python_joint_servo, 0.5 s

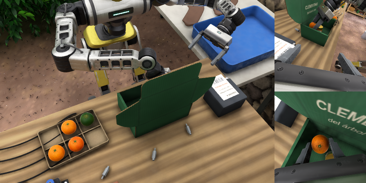R joints 98 17 -88 82 -97 67 27, 558 33 938, 40 34 -85, 65 -76 0, 51. L joints 40 76 -24 108 -49 64 -49, 431 237 995, 29 -84 -45, -94 -33 1, 110. Torso joints 292. Camera 1004 -308 1724, -55 24 -80, 39 92 2
right.servo_j([1.711, 0.298, -1.540, 1.432, -1.689, 1.161, 0.474])
right.gripper.move(0.051)
left.servo_j([0.704, 1.332, -0.427, 1.891, -0.859, 1.117, -0.851])
left.gripper.move(0.110)
torso.move(0.292)

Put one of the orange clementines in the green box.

right.servo_j([1.638, 0.302, -1.582, 1.449, -1.760, 1.090, 0.499])
right.gripper.move(0.066)
